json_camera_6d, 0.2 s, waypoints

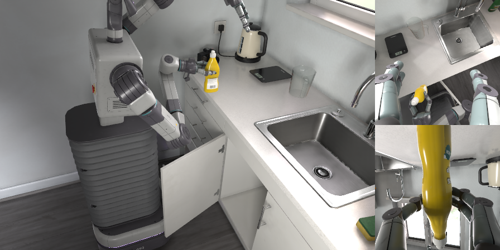R 126 -283 1471, 96 8 27, -17 -59 79, 42, tips 0 -29 145, 12 31 146, -12 30 146. L 250 -439 1224, 50 71 50, -8 61 -79, 126, tips 0 75 145, 12 -74 147, -12 -74 147. Camera 1736, 1 -80 -60
{"right": {"position": [0.126, -0.283, 1.471], "rotation": [-0.220, 0.803, 0.554, -0.172, -0.591, 0.789], "gripper": 0.042, "thumb": [0.000, -0.029, 0.145], "index": [0.012, 0.031, 0.146], "middle": [-0.012, 0.030, 0.146]}, "left": {"position": [0.250, -0.439, 1.224], "rotation": [0.865, -0.351, -0.359, -0.077, 0.613, -0.786], "gripper": 0.126, "thumb": [0.000, 0.075, 0.145], "index": [0.012, -0.074, 0.147], "middle": [-0.012, -0.074, 0.147]}}

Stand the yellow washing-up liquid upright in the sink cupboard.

{"right": {"position": [0.100, -0.239, 1.447], "rotation": [-0.222, 0.801, 0.555, -0.152, -0.591, 0.792], "gripper": 0.027, "thumb": [0.000, -0.001, 0.134], "index": [0.012, 0.005, 0.138], "middle": [-0.012, 0.005, 0.138]}, "left": {"position": [0.249, -0.438, 1.225], "rotation": [0.865, -0.350, -0.358, -0.078, 0.613, -0.786], "gripper": 0.126, "thumb": [0.000, 0.075, 0.145], "index": [0.012, -0.074, 0.147], "middle": [-0.012, -0.074, 0.147]}}
